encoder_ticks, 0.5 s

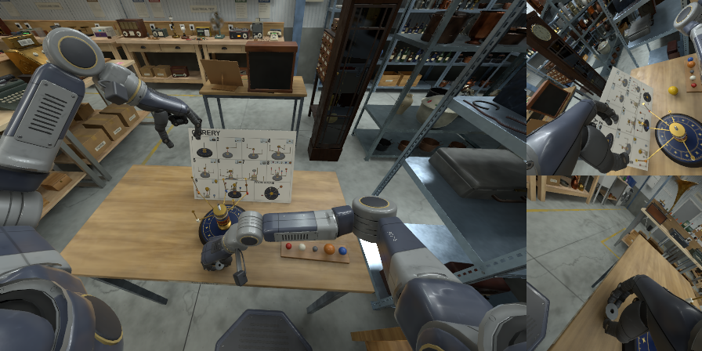R joints 5 62 -100 92 65 -46 -8, 292 156 865, 0 0 -100, -12 99 0, 25, tips 15 25 124, 24 65 126, 6 65 126, -10 40 66, -22 39 60. L joints 54 90 -52 83 97 -92 -19, 514 243 1202, 0 1 -100, -64 77 0, 58, tips 15 -10 125, 24 -83 125, 6 -84 126, -10 -40 66, -21 -39 60. Torso joints 622. Base. Camera 114 5 1484, 69 3 -73, 4 -100 0
2106,2749,914,3097,2792,1525,1961,25,15,25,124,24,65,126,6,65,126,-10,40,66,-22,39,60,2660,3067,1451,2987,3156,996,1832,58,15,-10,125,24,-83,125,6,-84,126,-10,-40,66,-21,-39,60,622,0,0,2048

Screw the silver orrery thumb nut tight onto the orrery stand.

2106,2757,920,3103,2804,1517,1955,7,17,43,119,23,56,123,6,58,123,-10,40,63,-21,39,57,2660,3067,1451,2988,3156,996,1832,59,15,-10,124,24,-83,125,6,-84,126,-10,-40,66,-21,-39,60,622,0,0,2048
